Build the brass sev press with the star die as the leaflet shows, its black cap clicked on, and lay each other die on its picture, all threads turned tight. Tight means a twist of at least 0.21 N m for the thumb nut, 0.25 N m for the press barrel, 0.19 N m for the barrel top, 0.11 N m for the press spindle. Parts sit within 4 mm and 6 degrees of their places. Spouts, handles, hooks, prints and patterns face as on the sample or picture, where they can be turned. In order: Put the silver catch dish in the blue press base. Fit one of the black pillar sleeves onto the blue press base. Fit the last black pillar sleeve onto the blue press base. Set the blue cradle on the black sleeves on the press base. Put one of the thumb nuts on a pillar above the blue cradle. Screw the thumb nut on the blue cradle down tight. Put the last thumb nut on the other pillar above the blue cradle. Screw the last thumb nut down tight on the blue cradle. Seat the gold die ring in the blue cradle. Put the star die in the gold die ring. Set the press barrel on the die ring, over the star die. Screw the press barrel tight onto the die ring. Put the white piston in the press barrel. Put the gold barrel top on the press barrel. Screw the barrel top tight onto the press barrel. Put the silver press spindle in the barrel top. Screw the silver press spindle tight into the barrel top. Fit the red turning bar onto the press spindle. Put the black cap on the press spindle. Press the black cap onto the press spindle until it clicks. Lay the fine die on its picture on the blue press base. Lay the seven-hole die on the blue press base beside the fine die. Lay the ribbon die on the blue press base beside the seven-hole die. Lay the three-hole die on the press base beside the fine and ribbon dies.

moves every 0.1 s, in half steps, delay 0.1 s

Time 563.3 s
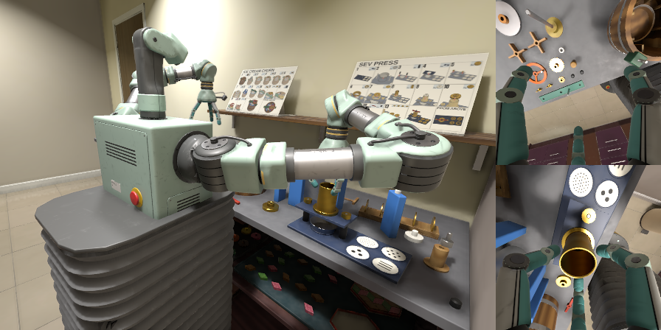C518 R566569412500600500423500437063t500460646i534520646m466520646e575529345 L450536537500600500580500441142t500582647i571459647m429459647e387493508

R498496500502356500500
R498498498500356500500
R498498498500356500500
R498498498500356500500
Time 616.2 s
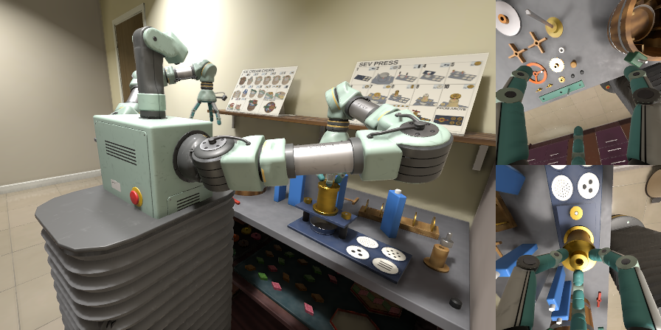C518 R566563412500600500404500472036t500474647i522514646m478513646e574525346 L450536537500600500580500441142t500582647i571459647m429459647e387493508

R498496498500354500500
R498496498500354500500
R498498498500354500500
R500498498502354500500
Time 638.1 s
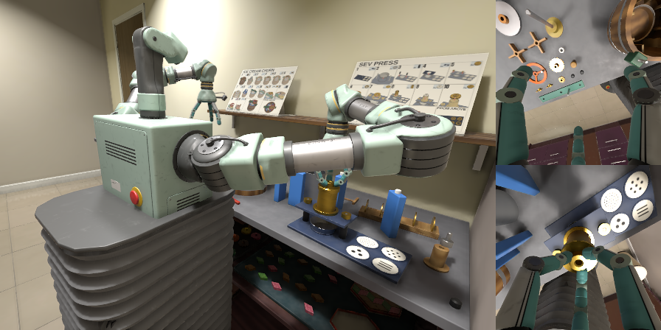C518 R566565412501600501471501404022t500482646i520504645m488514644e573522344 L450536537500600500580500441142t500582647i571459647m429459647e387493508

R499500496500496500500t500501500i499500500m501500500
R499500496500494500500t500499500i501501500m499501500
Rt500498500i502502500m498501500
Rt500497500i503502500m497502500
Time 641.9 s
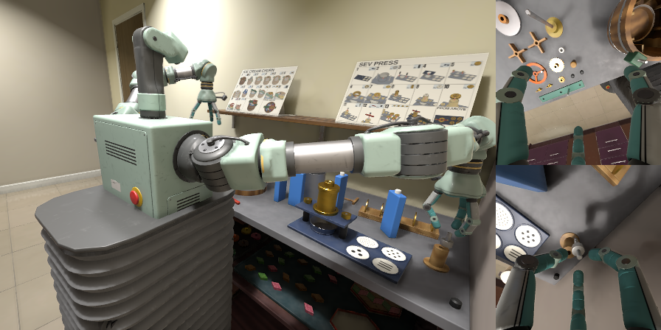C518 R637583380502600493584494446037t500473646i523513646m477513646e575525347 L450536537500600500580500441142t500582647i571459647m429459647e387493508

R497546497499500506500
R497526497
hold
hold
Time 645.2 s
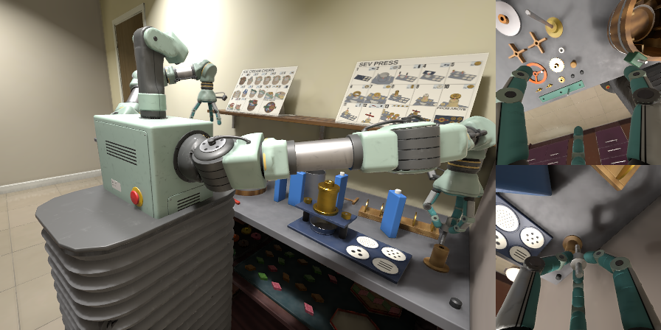C518 R637580383499600493585497447020t500482646i515509646m484509646e576524352 L450536537500600500580500441142t500582647i571459647m429459647e387493508

R426402543503482497500t500515493i481488489m519490489
R410408545504480499500
R395418546504478499500e480460466
R387426546502476500500
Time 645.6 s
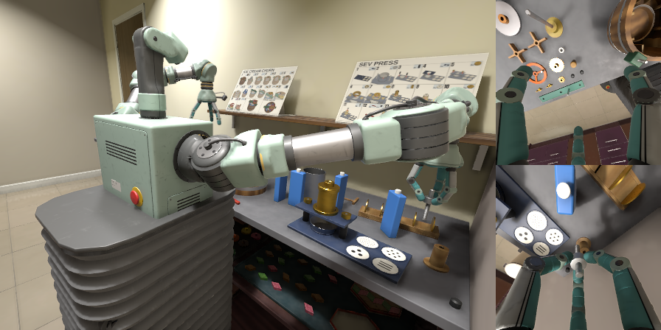C518 R624564390501600495590497456020t500482646i515509646m484509645e573517347 L450536537500600500580500441142t500582647i571459647m429459647e387493508

R381436545502476500500
R377442546502476500500
R375448544504476499500
R373454545504474499500
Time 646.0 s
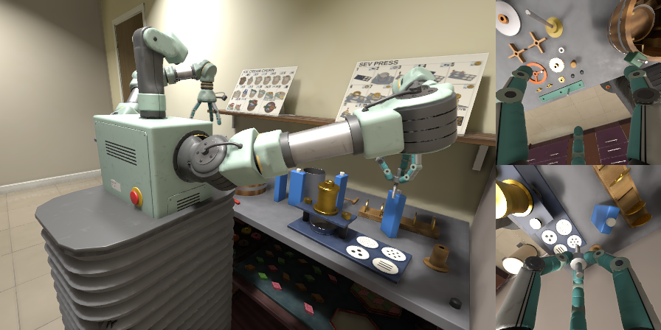C518 R605553399503600496595496469020t500482646i515509646m484509645e570512341 L450536537500600500580500441142t500582647i571459647m429459647e387493508

R372460543502474500500
R372466543502476500500
R378472541502478500500
R386478540504480501500
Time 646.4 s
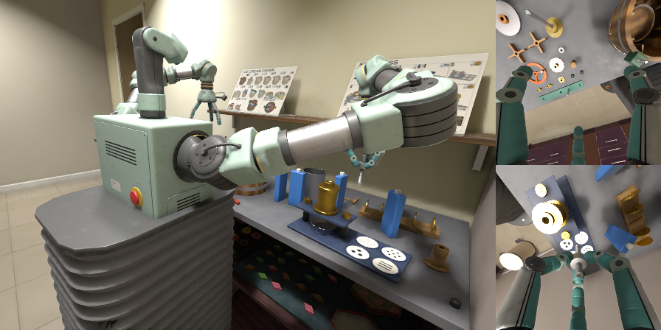C518 R583547406505600498599495484020t500482646i515509646m484509645e568508340 L450536537500600500580500441142t500582647i571459647m429459647e387493508

R407486531502482502500
R428490524503486503500
R458494513
hold
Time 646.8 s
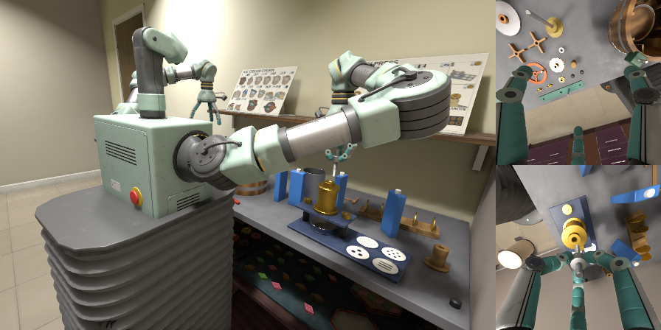C518 R567544412504600500600496494020t500482646i515509646m484509645e568506344 L450536537500600500580500441142t500582647i571459647m429459647e387493508

R494498499
hold
hold
hold
hold
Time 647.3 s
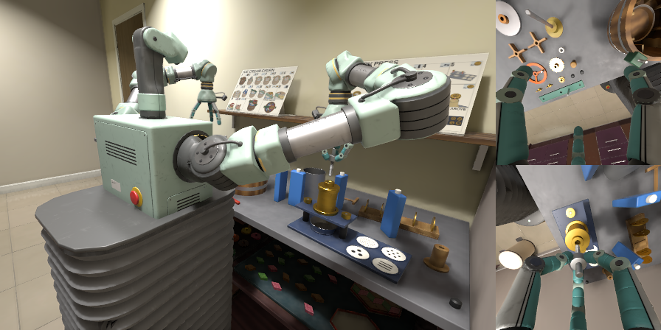C518 R566545412504600500600496495020t500482646i515509646m484509645e569506345 L450536537500600500580500441142t500582647i571459647m429459647e387493508

hold
hold
R500498498
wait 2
R500510500502500498500
R500524500
R500528498
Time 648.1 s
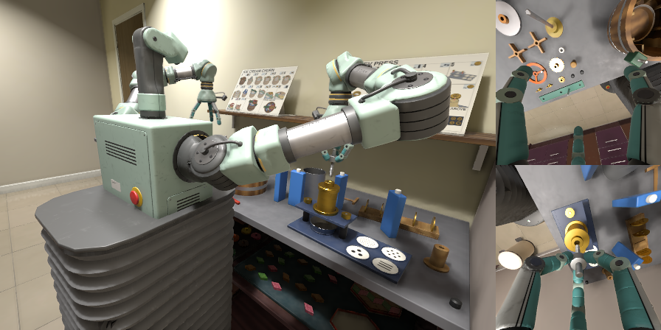C518 R567546412504600501600496495020t500482646i515509646m484509645e569506345 L450536537500600500580500441142t500582647i571459647m429459647e387493508

R498524498502500500500
R498526498
R498534498
R498540498
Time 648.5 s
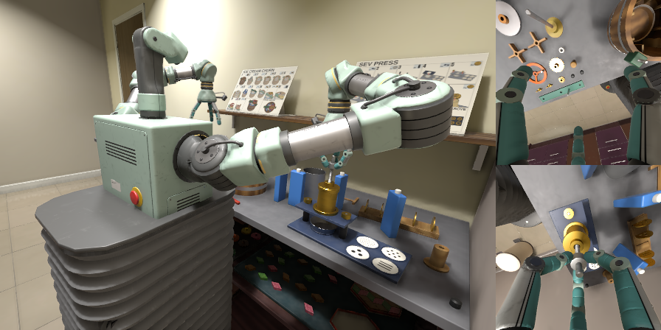C518 R567551412504600502600496495020t500482646i515509646m484509645e570509344 L450536537500600500580500441142t500582647i571459647m429459647e387493508

R498538498
R498524498
hold
R498500498
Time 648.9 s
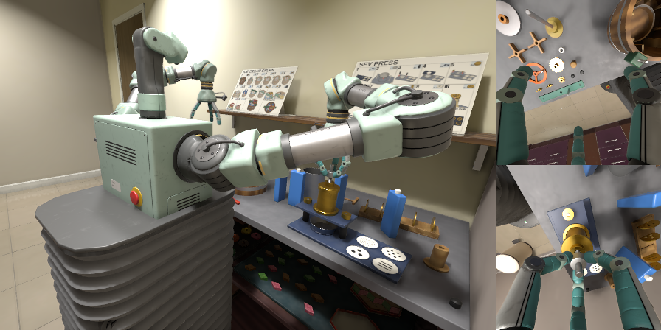C518 R566557412504600502600496495020t500482646i515509646m484509645e571513343 L450536537500600500580500441142t500582647i571459647m429459647e387493508

hold
hold
R500506500500532500500t500514493i483488490m517491491
R500510500500566500500t500513494i484489491m516492492
R500512500500606500500i485490491m515492492
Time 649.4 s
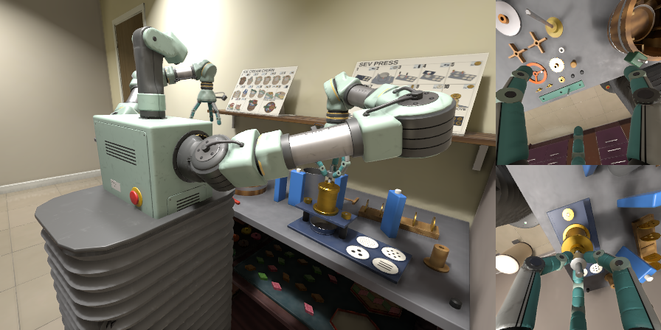C518 R566557412504600502600496491020t500482646i515509646m484509645e571513343 L450536537500600500580500441142t500582647i571459647m429459647e387493508

R500510502500630500500i485490492m514492493
R500510502500644500500t500512495i485491492
R502510502500650500500t500511495m513491493
R502510500500650500500
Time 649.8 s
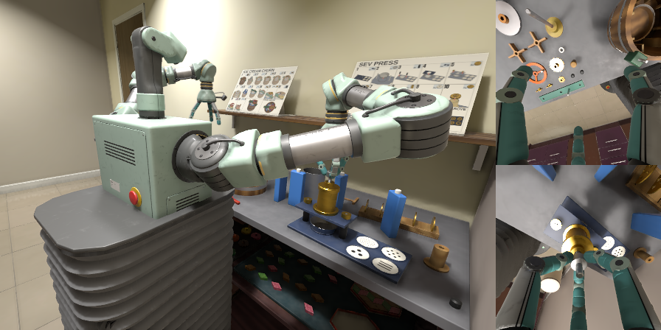C518 R566558412505600499571496430020t500483646i516509646m485510645e572514345 L450536537500600500580500441142t500582647i571459647m429459647e388493508

R502510500500652500500
R504510499500652500500m513491493
R504510499500652502500
R503510497500650502500e505518505
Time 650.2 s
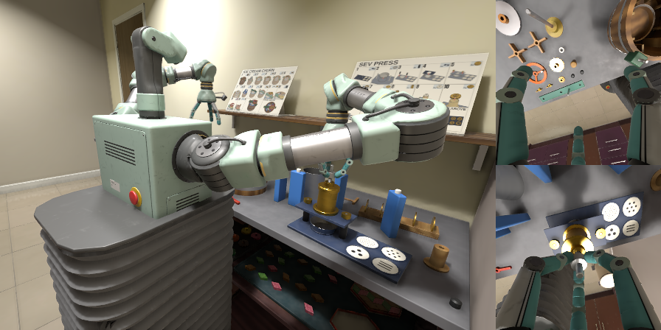C518 R566558413502600496490496401020t500483646i516509646m485510645e573517347 L450536537500600500580500441142t500582647i571459647m429459647e388493508

R503510497500650500500
R502510498498652500500i486491493m512491494
R502510498498652500500
R502510498500652502500
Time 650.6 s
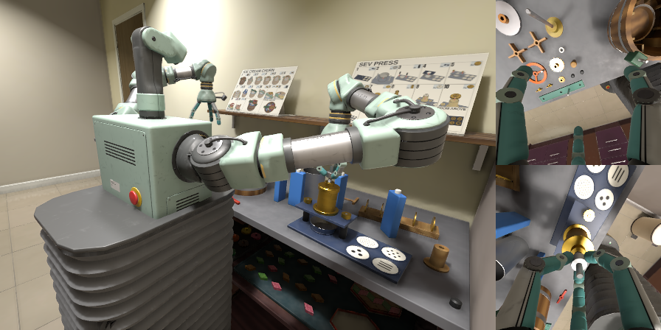C518 R567558412498600496416496445020t500483646i516509646m485510645e574519347 L449536537500600500580500441142t500582647i571459647m429459647e388493508

R501510496500652500500
R501510496500652500500
R499510496498650500500
R499510496500650502500
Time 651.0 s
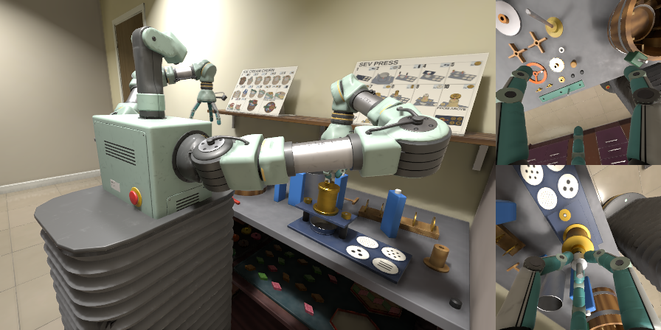C518 R567558412496600500405496531020t500483646i516509646m485510645e574523347 L450536537500600500580500441142t500582647i571459647m429459647e388493508

R499510496500652502500
R499510496500652500500
R498510498498648500500e502514502
R498510498498632500500i485492493m511490494e503514503
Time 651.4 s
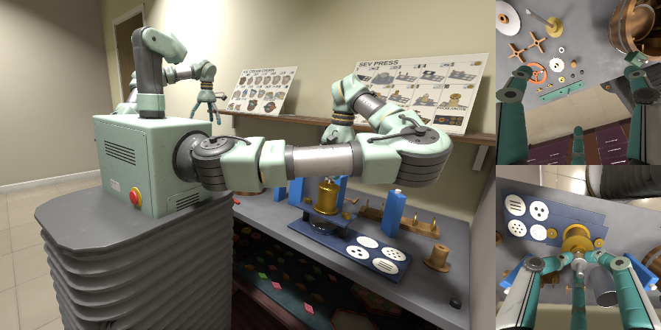C518 R567558412497600504465495594020t500483646i516509646m485510645e575528346 L450536537500600500580500441142t500582647i571459647m429459647e388493508

R498510498500610502500e502514502
R500510498500572500500
hold
hold
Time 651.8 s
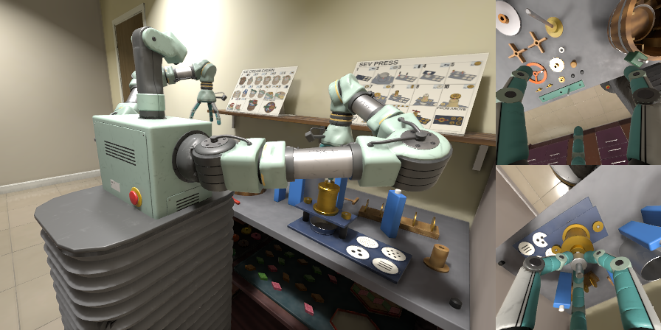C518 R566558412500600505532495595020t500483646i516509646m484509645e575529346 L450536537500600500580500441142t500582647i571459647m429459647e388493508

hold
hold
R500504498t500505498i492496497m506495497
R500498500t500499500i499500500m501500500
R500496500494500501500t500499500i501501500m499501500
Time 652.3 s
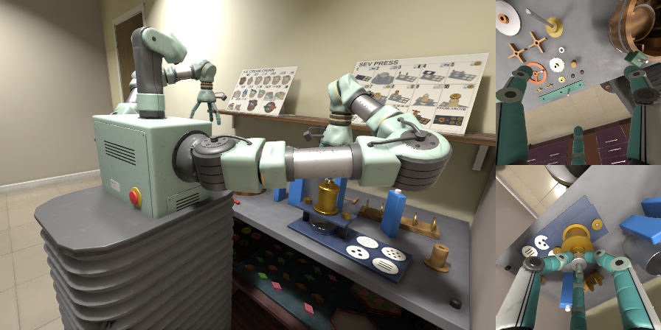C518 R566558412500600505536495593021t500482646i516509646m484509645e575529346 L450536537500600500580500441142t500582647i571459647m429459647e388493508

R500492502490496500500t500498500i502501500m498501500
R500492500491472498500t500498500i502502500m497502500
R498492500496440499500m498501500
R498494498500402500500t500499500m499500500
